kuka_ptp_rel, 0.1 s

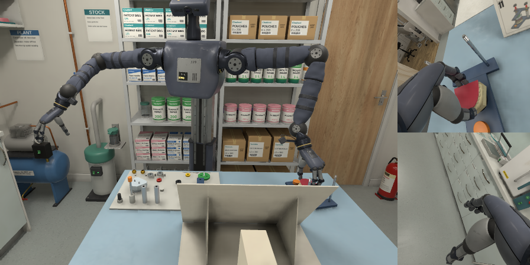R joints -3 87 -19 101 -131 43 -123, 475 -541 185, 0 0 -100, 91 -42 0, 96, tips 15 -12 123, 21 106 124, 4 106 125, -13 107 122, -28 104 102. L joints -9 99 -62 107 -13 -35 146, 268 591 67, 1 1 -100, -72 -69 -1, 50, tips 15 -11 124, 23 -73 126, 6 -77 125, -10 -42 56, -22 -42 51. Torso joints 920. Base. Camera 1217 436 615, -88 -30 -37, -33 94 1

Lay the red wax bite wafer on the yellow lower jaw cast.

L: PTP_REL {A1 0.06, A2 0.52, A3 -0.10, A4 0.52, A5 0.08, A6 -0.08, A7 0.16}
L: GRIP(34.7)
